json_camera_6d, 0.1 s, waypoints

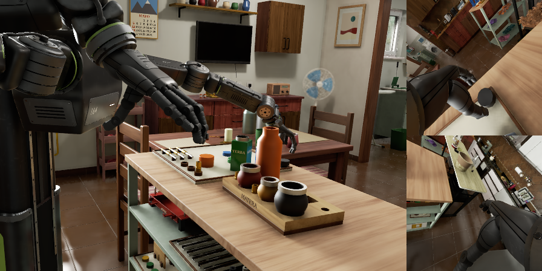R -67 3 479, -4 97 23, 95 10 -28, 81, tips 12 -29 91, 18 108 92, 3 108 93, -11 109 90, -25 102 73. L 321 63 1403, -3 98 21, -90 6 -43, 60, tips 12 -2 104, 19 -75 105, 5 -76 105, -8 -34 55, -18 -33 50. Base. Camera 426, 4 -98 -21
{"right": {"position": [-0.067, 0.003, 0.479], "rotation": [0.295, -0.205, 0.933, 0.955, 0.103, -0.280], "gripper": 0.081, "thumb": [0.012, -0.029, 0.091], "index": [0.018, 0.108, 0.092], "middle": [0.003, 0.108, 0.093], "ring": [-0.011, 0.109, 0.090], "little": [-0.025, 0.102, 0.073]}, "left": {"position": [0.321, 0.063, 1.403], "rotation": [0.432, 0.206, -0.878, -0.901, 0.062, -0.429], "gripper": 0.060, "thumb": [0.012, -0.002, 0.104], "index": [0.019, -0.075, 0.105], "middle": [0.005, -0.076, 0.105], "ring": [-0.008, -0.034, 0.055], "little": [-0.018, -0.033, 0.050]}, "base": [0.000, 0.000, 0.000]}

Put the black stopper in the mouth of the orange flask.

{"right": {"position": [-0.016, 0.008, 0.587], "rotation": [0.258, -0.423, 0.868, 0.966, 0.125, -0.226], "gripper": 0.081, "thumb": [0.012, -0.019, 0.099], "index": [0.018, 0.095, 0.101], "middle": [0.003, 0.096, 0.102], "ring": [-0.011, 0.096, 0.099], "little": [-0.024, 0.094, 0.081]}, "left": {"position": [0.320, 0.100, 1.411], "rotation": [0.432, 0.205, -0.878, -0.901, 0.062, -0.428], "gripper": 0.043, "thumb": [0.012, -0.011, 0.104], "index": [0.020, -0.064, 0.105], "middle": [0.005, -0.066, 0.105], "ring": [-0.008, -0.033, 0.056], "little": [-0.018, -0.033, 0.050]}, "base": [0.000, 0.000, 0.000]}
